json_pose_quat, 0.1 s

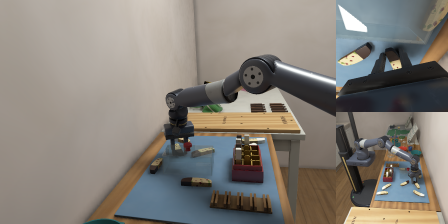R 697 -298 22, 8 -12 -99, 86 51 1, 38. Base. Camera 360 604 463, 37 -89 -27, -93 -36 -8
{"arm": {"position": [0.697, -0.298, 0.022], "rotation": [0.064, 0.496, 0.866, -0.033], "gripper": 0.038}, "base": [0.000, 0.000, 0.000]}

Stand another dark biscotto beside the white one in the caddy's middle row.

{"arm": {"rotation": [0.062, 0.496, 0.866, -0.034], "gripper": 0.024}}
